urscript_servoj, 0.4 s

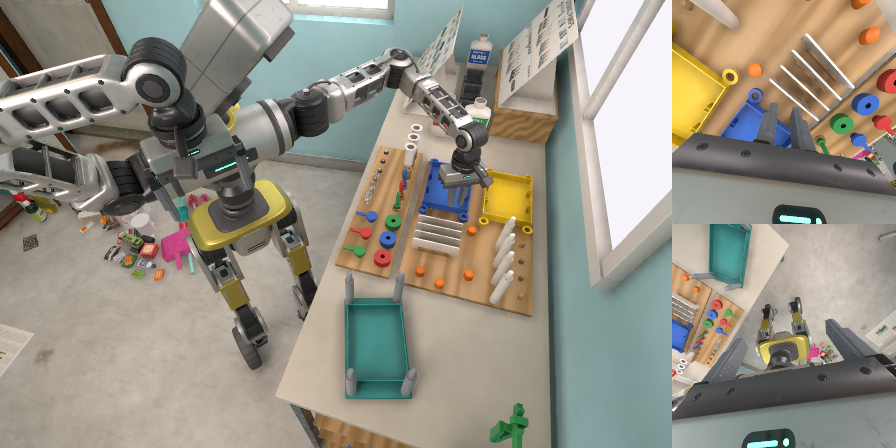R joints 156 26 -106 99 -30 98 -112, 281 -74 500, 0 0 -100, 0 -100 0, 110. L joints 93 104 -104 103 90 -74 -22, 302 524 133, 9 -5 -99, -37 -93 1, 19. Torso joints 468. Base. Camera 737 -102 929, -54 30 -78, 52 85 -4
servoj([2.7247, 0.4480, -1.8585, 1.7253, -0.5297, 1.7053, -1.9493]) # right
rq_move(0) # right
servoj([1.6239, 1.8078, -1.8144, 1.8064, 1.5633, -1.2950, -0.3873]) # left
rq_move(212) # left
set_torso([0.468])
set_base([0.000, 0.000, 0.0000])

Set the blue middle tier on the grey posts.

servoj([2.7250, 0.4472, -1.8583, 1.7217, -0.5290, 1.7081, -1.9504]) # right
servoj([1.5518, 1.7832, -1.8692, 1.4710, 1.6481, -1.2376, -1.0237]) # left
set_torso([0.467])
